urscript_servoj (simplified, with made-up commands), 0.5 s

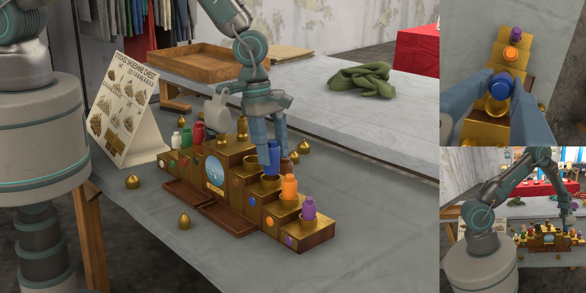R joints 44 52 89 -14 29 -133, 477 -479 880, 3 -20 -98, -98 -18 0, 37. Torso joints 252. Base. Camera -51 -1373 1340, 39 84 -38, 90 -43 -3
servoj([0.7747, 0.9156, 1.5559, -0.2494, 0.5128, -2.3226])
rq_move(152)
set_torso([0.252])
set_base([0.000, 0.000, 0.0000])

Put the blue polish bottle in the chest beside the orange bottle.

servoj([0.7755, 0.9689, 1.5390, -0.2509, 0.4844, -2.3180])
rq_move(251)
set_base([0.000, 0.000, 0.0001])
